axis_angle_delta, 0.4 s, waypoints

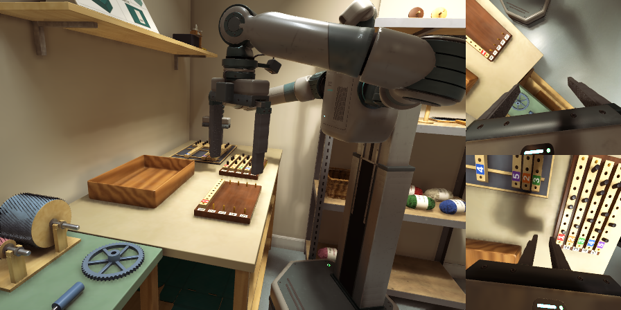R 560 -303 888, 1 0 -100, -93 38 0, 31. L 603 459 1065, 0 -1 -100, -50 87 0, 128. Base. Camera 708 1022 1229, -17 -95 -26, -99 16 5

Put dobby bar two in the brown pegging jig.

right position: -2.1 -17.0 -0.5; rotation: -0.57 0.47 -0.68 0.7
left position: 0.0 0.0 0.0; rotation: 0.94 0.33 0.05 0.1
base: 0.0 0.0 0.0
